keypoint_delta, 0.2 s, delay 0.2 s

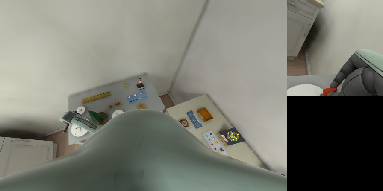R -625 846 210, -9 100 1, -94 -8 33, 0, tips 19 43 148, 22 69 150, 8 54 77, -13 51 68. Base. Camera 1728, 0 87 49, 100 0 0

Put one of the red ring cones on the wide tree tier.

R496516503497500499497500499t501509497i501491497m500500500r500500500 B500500500
